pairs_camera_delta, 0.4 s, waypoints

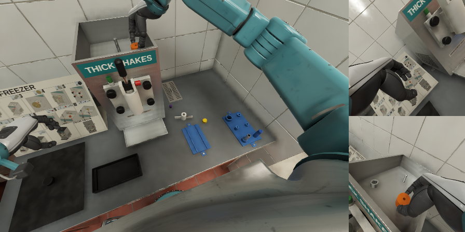R -131 -245 447, -28 69 67, -58 -68 46, 19, tips 16 22 124, 15 68 125, 6 45 63. L -392 61 415, -6 29 96, 17 95 -28, 36, tips 16 -21 124, 24 -72 125, 6 -72 125. Base. Camera 1345, 0 -57 -82

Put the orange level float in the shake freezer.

R: position x=+0 y=+16 z=+23 grip=-15 thumb thumb_x=+1 thumb_y=+17 thumb_z=-4 index index_x=+2 index_y=-16 index_z=-5 middle middle_x=+0 middle_y=+0 middle_z=+0 | L: position x=+0 y=+0 z=+0 grip=+1 thumb thumb_x=+0 thumb_y=+0 thumb_z=+0 middle middle_x=+0 middle_y=+0 middle_z=+0
